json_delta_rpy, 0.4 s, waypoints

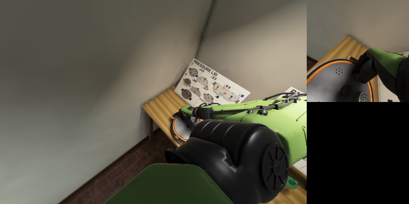R 286 -430 81, 0 0 -100, 100 -3 0, 19, tips 15 29 124, 24 63 126, 6 64 125, -10 40 63. Base. Head -37 54. Camera 108 -44 785, 46 -35 -81, -61 -80 0

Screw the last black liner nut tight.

{"arm": {"position": {"x": 0.7, "y": -0.8, "z": -0.8}, "rotation": {"roll": 0.0, "pitch": -0.3, "yaw": -43.9}, "grip": 0.04, "thumb": {"thumb_x": 2.5, "thumb_y": 16.2, "thumb_z": -5.0}, "index": {"index_x": -1.8, "index_y": -8.1, "index_z": -3.0}, "middle": {"middle_x": -1.0, "middle_y": -5.0, "middle_z": -2.1}, "ring": {"ring_x": 0.0, "ring_y": 1.0, "ring_z": -5.1}}}
